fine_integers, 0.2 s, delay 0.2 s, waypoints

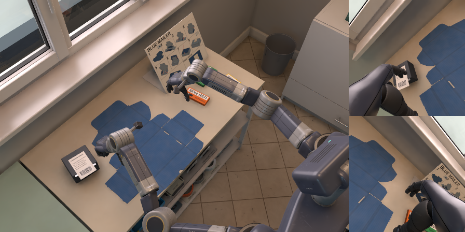R 732 -163 211, -12 -8 -99, 99 6 -12, 83, tips 15 -2 125, 23 96 125, 6 96 125, -10 40 66, -22 40 59. L 712 243 209, -13 6 -99, -99 -6 12, 96, tips 15 12 123, 23 -106 124, 6 -106 125, -10 -40 66, -21 -39 59. Base. Camera 85 558 1458, 38 -41 -83, -72 -69 1
73246,-16258,21054,-21182,-22675,2136,8315,1496,-231,12473,2347,9612,12548,600,9557,12527,-973,4012,6600,-2167,3958,5907,71219,24298,20899,22429,-21277,-2101,9600,1510,1229,12299,2326,-10555,12428,597,-10619,12530,-972,-4035,6613,-2119,-3874,5946,0,0,0

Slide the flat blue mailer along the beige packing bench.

73246,-16258,18054,-21182,-22679,2139,8331,1500,-247,12470,2351,9618,12545,595,9578,12527,-977,4015,6615,-2066,3891,5946,71219,24298,17899,22430,-21274,-2116,9600,1505,1199,12309,2310,-10567,12423,601,-10620,12530,-978,-4052,6619,-2056,-3859,5934,22,-5,8
